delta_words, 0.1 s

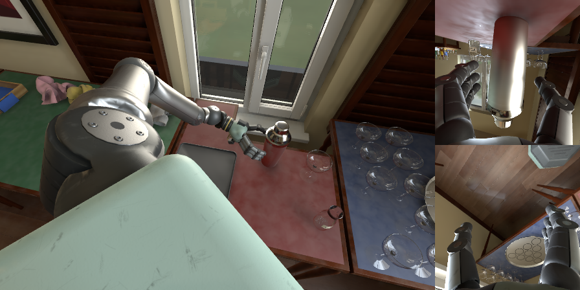R 625 401 -270, 0 100 0, -62 0 79, 126, tips 0 -75 145, 23 74 147, 0 74 147, -23 74 147. L 182 639 482, 88 26 -41, 42 1 91, 100, tips 0 60 145, 23 -58 147, 0 -58 147, -23 -59 147. Base. Head 52 53. Camera 1483, 0 80 60, 100 0 0

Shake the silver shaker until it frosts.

R right 0 tipaway 0 L right 20 down 6 near 9 tipaway 0 close 5t500498500i500504500m500504500r500504500 B500500500
